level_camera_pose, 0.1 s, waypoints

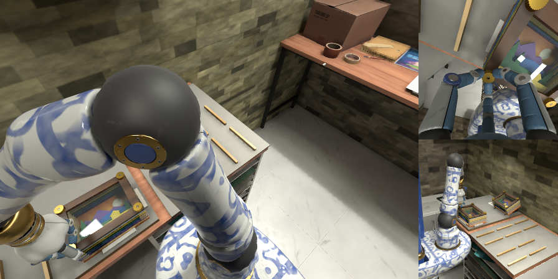R -339 551 114, -1 100 0, 82 1 58, 19, tips 0 -17 146, 15 9 146, -16 9 146. Base. Camera 663, 0 77 64, 100 0 0
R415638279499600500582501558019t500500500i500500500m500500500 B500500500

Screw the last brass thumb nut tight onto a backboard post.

R415638279499600500582500558005i499500500m501499500
